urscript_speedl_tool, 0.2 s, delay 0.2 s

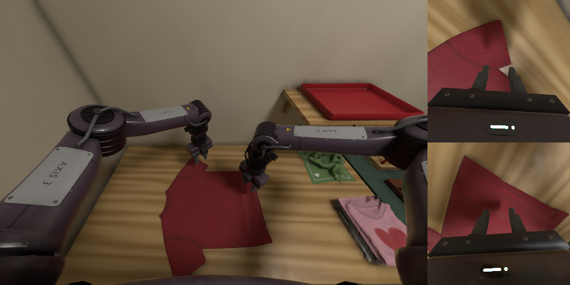R 152 569 303, -1 100 0, 55 0 -83, 39. L -64 569 445, 0 100 0, 80 0 60, 39. Base. Head 0 45. Camera 645, 0 71 70, 100 0 0

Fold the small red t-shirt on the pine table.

speedl(in_tool([0.075, -0.060, 0.012, -0.01, -0.03, 0.67]), a=5) # right
rq_move(164) # right
speedl(in_tool([0.042, -0.005, 0.018, 0.02, -0.01, -0.39]), a=5) # left
rq_move(164) # left
set_base([0.000, 0.000, 0.00])
set_head([0.00, 0.00])
